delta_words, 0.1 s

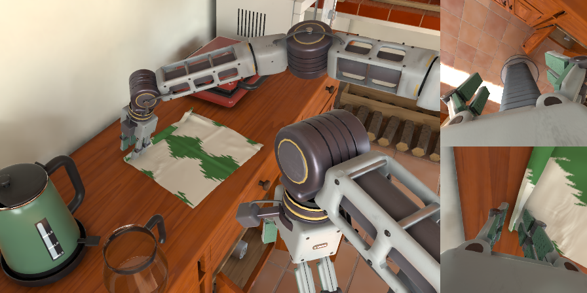R -248 697 834, -28 94 19, 75 34 -56, 31. L 106 487 301, 0 100 0, -26 0 97, 112. Camera 732, 0 64 77, 100 0 0

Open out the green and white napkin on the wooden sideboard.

R left 12 away 9 tipaway 1 tipleft 2 L right 0 tipaway 0
